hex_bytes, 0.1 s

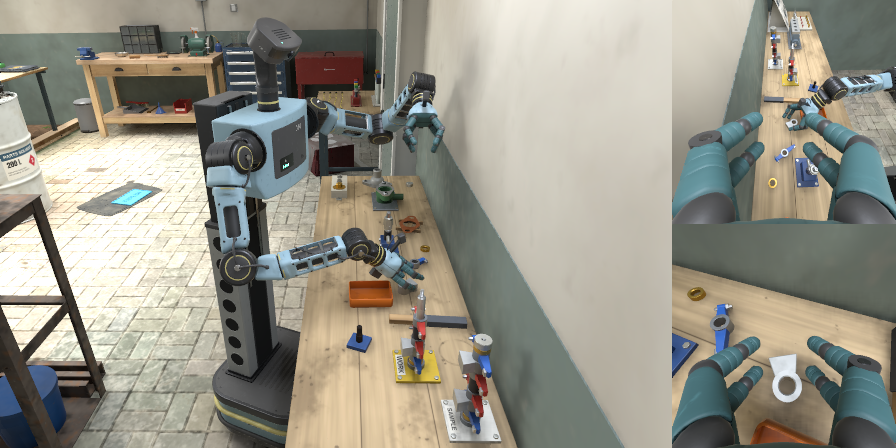R 202 751 1107, 72 64 27, 35 0 -94, 48, tips 19 -32 131, 19 32 131, -19 32 131, -19 -32 131. L 246 418 1280, -6 62 -79, -100 0 7, 43, tips 19 29 131, 19 -30 131, -19 -30 131, -19 30 131. Base. Camera 800, -1 46 89, 100 1 0

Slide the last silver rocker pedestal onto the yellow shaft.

7F280180A800800800C5380082C8008007D68008007D680080082A8008008008008008008009D2800800800800800800800800800800800800800800800
